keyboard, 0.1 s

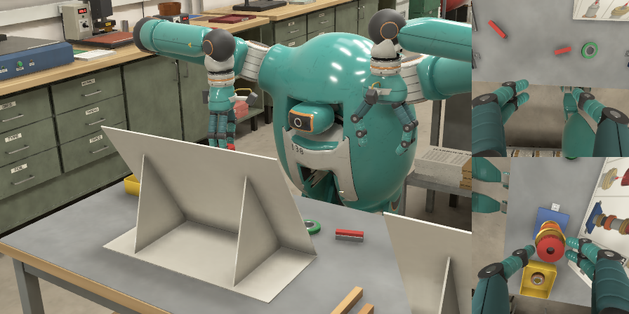R -46 476 1338, 1 100 -1, -31 -1 -95, 47, tips 0 -33 145, 12 31 146, -12 31 147. L 282 431 1188, 0 100 0, -82 0 58, 68, tips 0 43 146, 12 -42 146, -12 -42 146. Base. Camera 637, -2 35 94, 100 5 0

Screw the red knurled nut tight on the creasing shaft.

R> q12
